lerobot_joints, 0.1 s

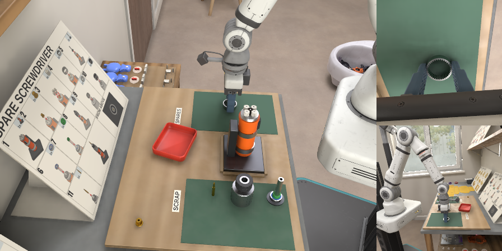R joints -17 27 129 0 24 -5, 442 114 31, 0 0 -100, 37 -93 0, 40. Torso joints 450. Camera 201 911 734, 31 -65 -70, -90 -43 1
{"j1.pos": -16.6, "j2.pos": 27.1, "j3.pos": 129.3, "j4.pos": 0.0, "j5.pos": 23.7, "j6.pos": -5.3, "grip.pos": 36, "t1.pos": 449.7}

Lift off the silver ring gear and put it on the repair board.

{"j1.pos": -16.6, "j2.pos": 27.3, "j3.pos": 129.2, "j4.pos": 0.0, "j5.pos": 23.6, "j6.pos": -5.2, "grip.pos": 51, "t1.pos": 449.6}
